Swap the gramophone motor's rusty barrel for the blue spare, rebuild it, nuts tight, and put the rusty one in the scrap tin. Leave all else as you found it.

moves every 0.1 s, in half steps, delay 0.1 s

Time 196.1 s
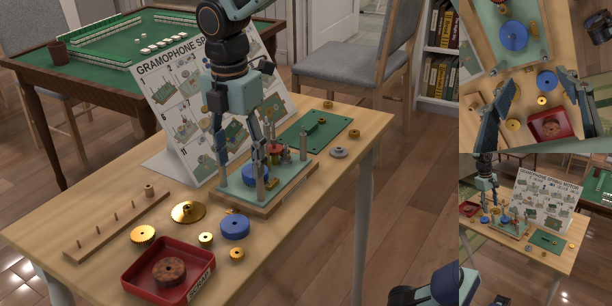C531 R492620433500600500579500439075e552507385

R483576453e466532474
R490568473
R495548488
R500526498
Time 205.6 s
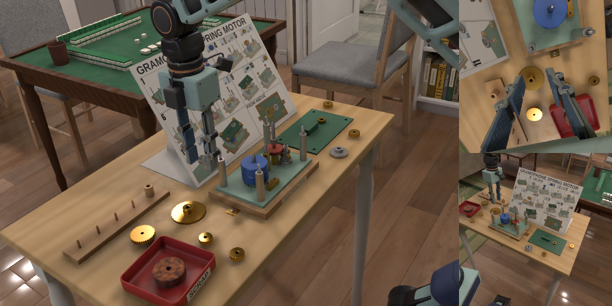C531 R473619442501600500579499439040e537519391

R465582486
R482570493
R494548498
R500524500
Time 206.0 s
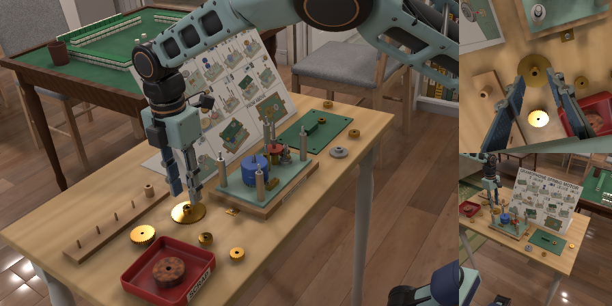C531 R464636438501600500579499439040e528530391

hold
hold
R500500500
hold
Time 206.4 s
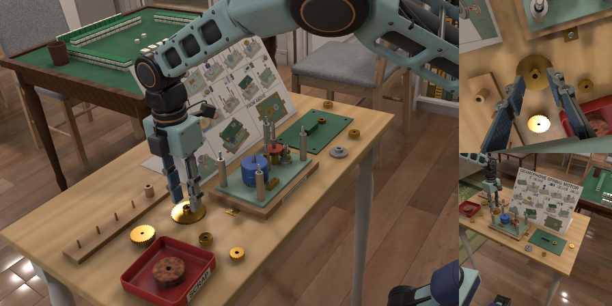C531 R464639438500600500579500439040e528531392

R500504500
R500506500
R500510500e496508494
R500510500
R500510500
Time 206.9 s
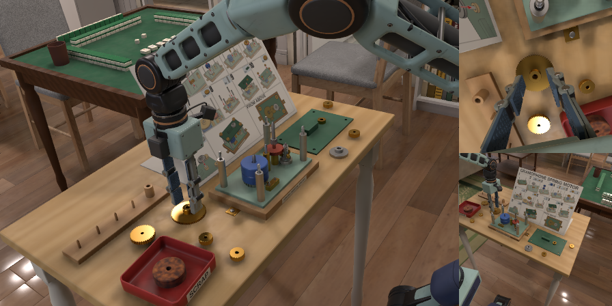C531 R464640438500600500579500439040e527532391

R500510500
R500512500
R500512500
hold
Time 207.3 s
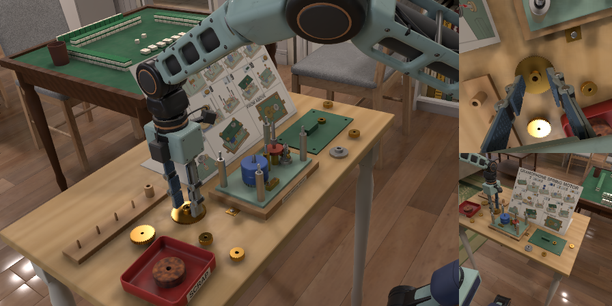C531 R464642438500600500579500439040e526533391

hold
hold
R500500500500500500472
hold
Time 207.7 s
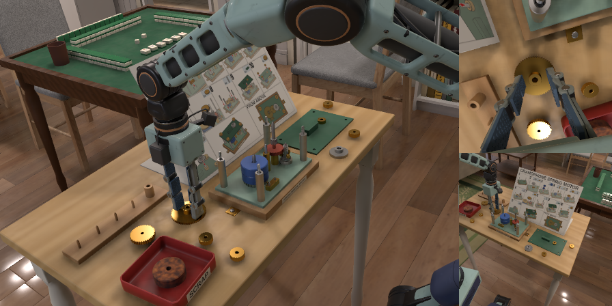C531 R464643438500600500579500439040e526533391

hold
hold
hold
hold
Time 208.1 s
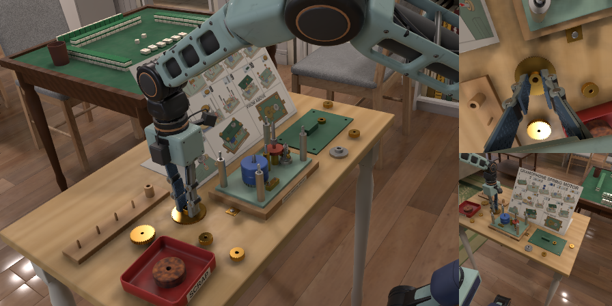C531 R464643438500600500579500439021e526533391

hold
hold
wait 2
R500480502
R500456502
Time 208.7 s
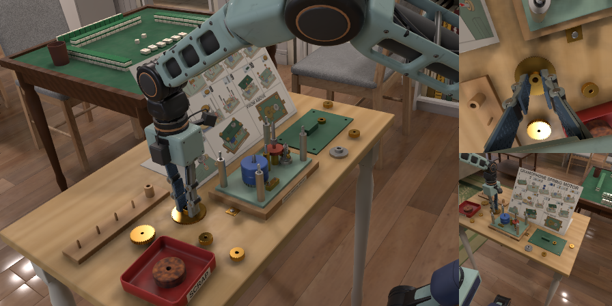C531 R464643438500600500579500439021e526533391

R504428502
R512412503
R525406510
R539410515
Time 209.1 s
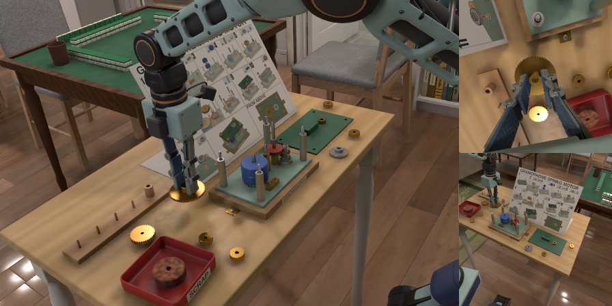C531 R466627439500600500579500439021e531526391

R556422524
R570438529
R583460537
R589482538e544462505
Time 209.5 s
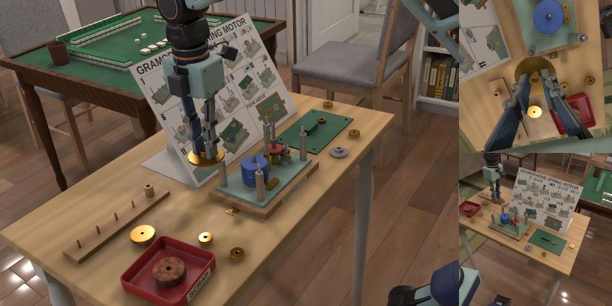C531 R479612445499600500579501439021e542515392

R589506538
R580522533
R560530526
R533532516
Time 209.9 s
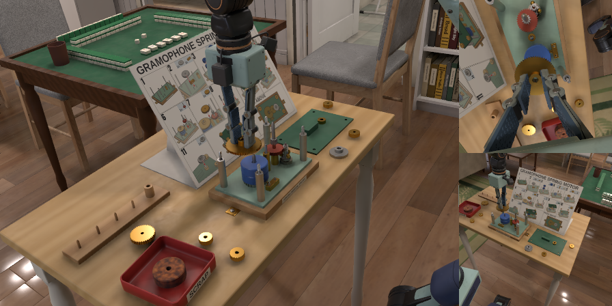C531 R497614453499600500579500439021e551507394

R515526507
R504514502
R500504500
hold
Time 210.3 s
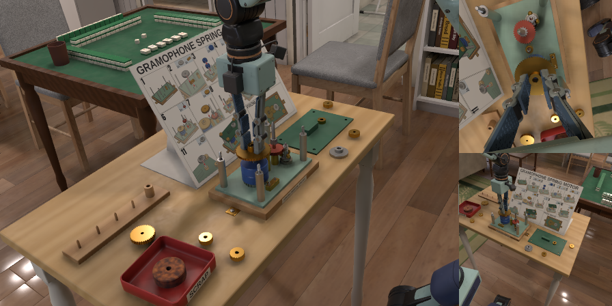C531 R500618454500600500579500439021e550508395

hold
hold
R500500498
R500502498
R500504498
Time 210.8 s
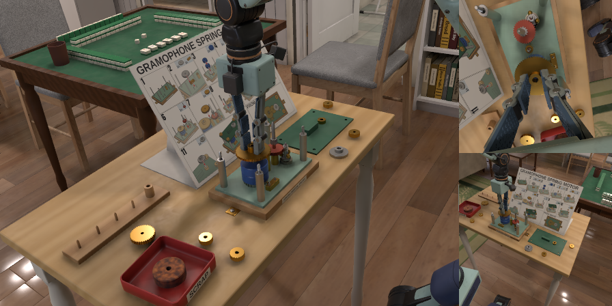C531 R500619454500600500579500439021e550508395

R500506498
R500508500
R500510500
R502510500
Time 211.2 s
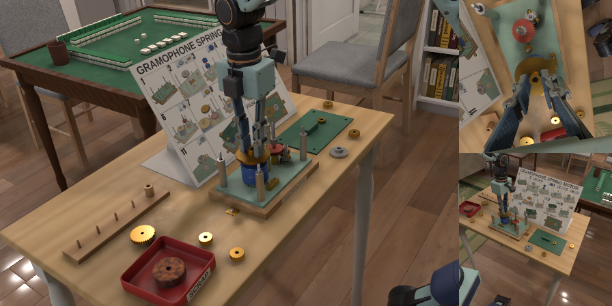C531 R500621454500600500579500439021e549508395

R502508500
R500508500
R500508498
R500508498
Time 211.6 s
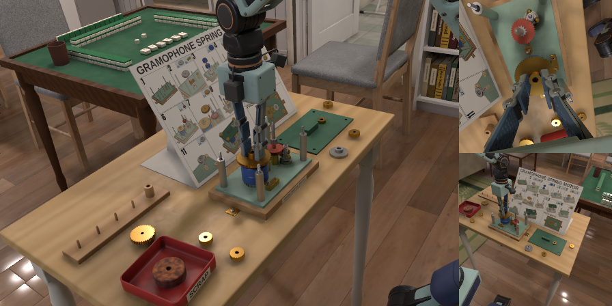C531 R500623454500600500579500439021e548509395

R500510498
R500510500
R500510500
R500508498
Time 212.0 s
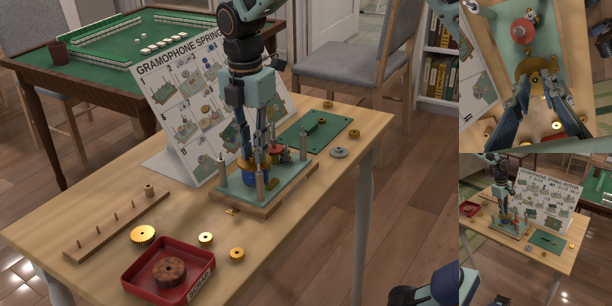C531 R500625454500600500579500439021e547510396

hold
R500500500
hold
hold
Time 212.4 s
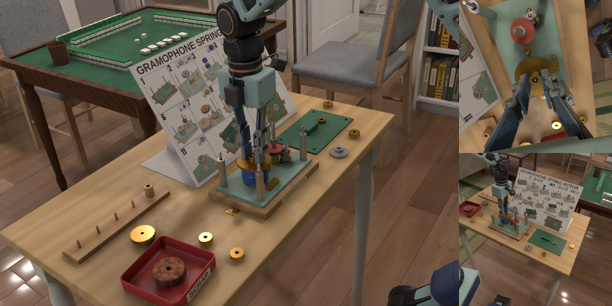C531 R500625454500600500579500439021e547510396

hold
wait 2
R500500498500500500519
hold
R500500500
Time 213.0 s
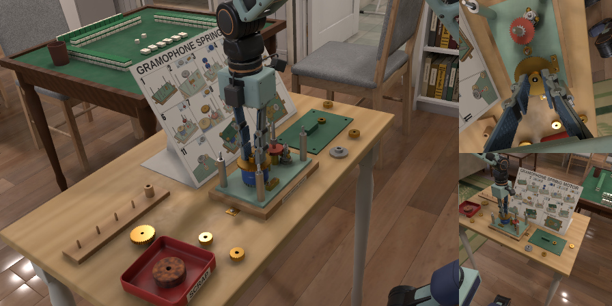C531 R500625454500600500579500439028e547510396

hold
hold
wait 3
R500482500500498500500
R498462498500494500522
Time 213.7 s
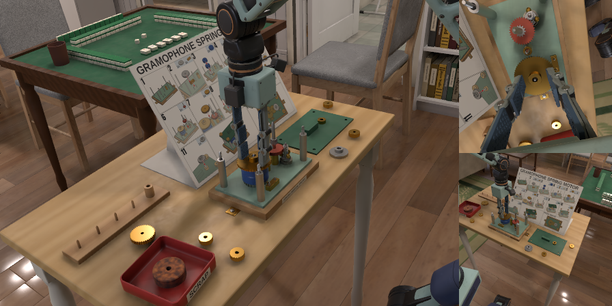C531 R500625454500600500579500439040e547510396

R483454491500474500500
R467456480500454498500
R442466466500446498500
R423480455500446500500
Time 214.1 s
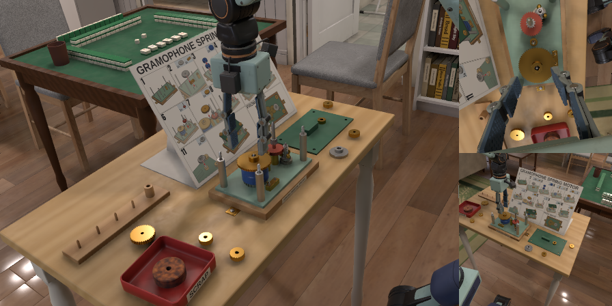C531 R496616452500600500589500455062e551507395

R412494448500444500500
R410504448498444500500
R412512450498446500500
R412518450500444500500
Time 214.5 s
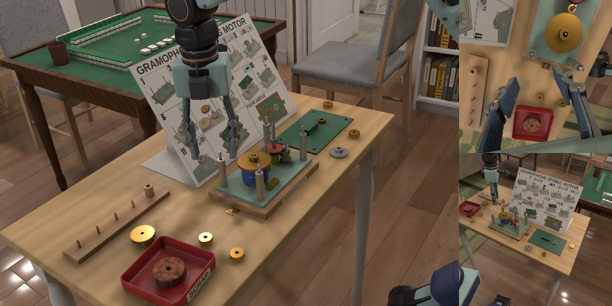C531 R479613441500600500600500495062e545511394

R412526448500444500500
R414532450498446500500
R419542453498446502500
R423548455500446502500
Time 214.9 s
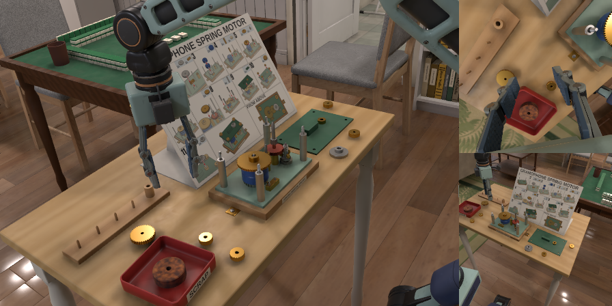C531 R460618430501600500593499536062e535522395

R433560460500444502500e454562499
R446572470498446502500
R469566482498458502500
R487550493500472502500
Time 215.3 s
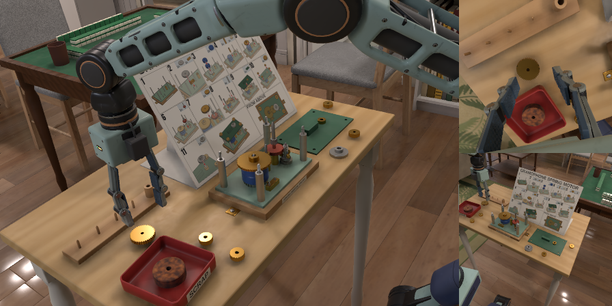C531 R445631421501600500571499571062e525535396

R498526498500486502500
hold
hold
hold
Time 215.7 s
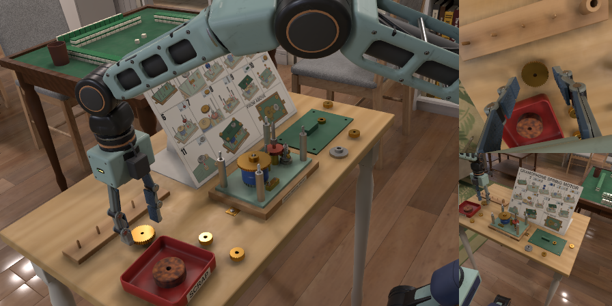C531 R444638420500600500561500579062e523539396

hold
R498502502
R496506502
R498510502
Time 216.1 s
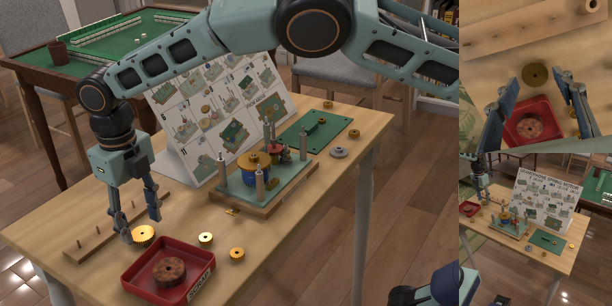C531 R444638421500600500561500579062e523538396

R500510500
R500510500
R500510500
R500510500
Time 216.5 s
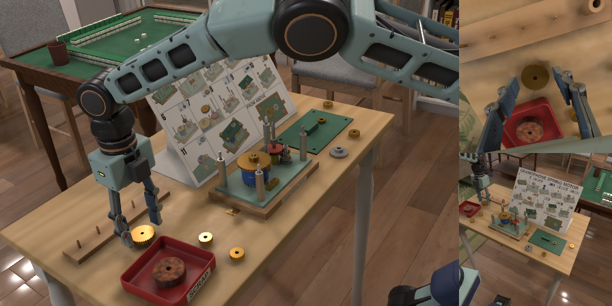C531 R443640421500600500561500579062e522540397

R500510500
R498510500
R500510500
hold
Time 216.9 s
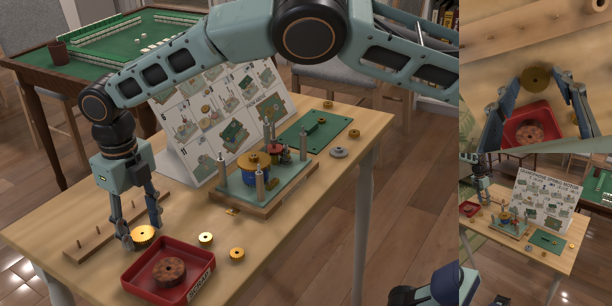C531 R443642421500600500561500579062e521541397

hold
hold
R500500500500500500476
hold
hold
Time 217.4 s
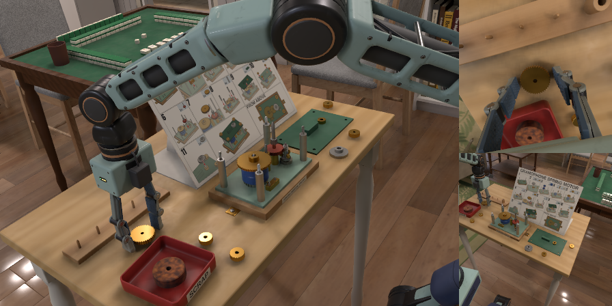C531 R443643421500600500561500579061e521541397

hold
hold
hold
R500500500500500500493
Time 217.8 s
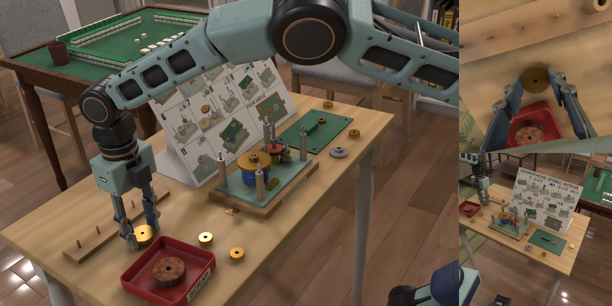C531 R443643421500600500561500579044e521541397

R500500500500500500504
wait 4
R504480502500510500500
R511458507500524500500
R532438522500538502500
R555432536500546500500
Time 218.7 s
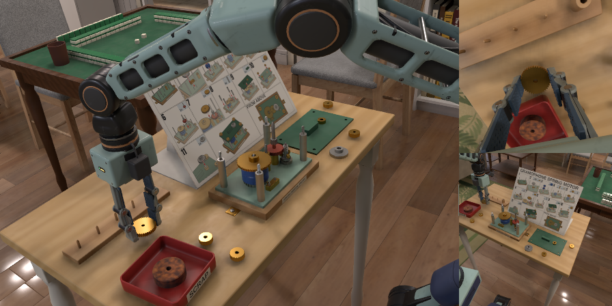C531 R445637422500600500570500571044e523538396

R571432547500550500500
R578440551500552500500
R580448553500552498500
R582450555500550498500
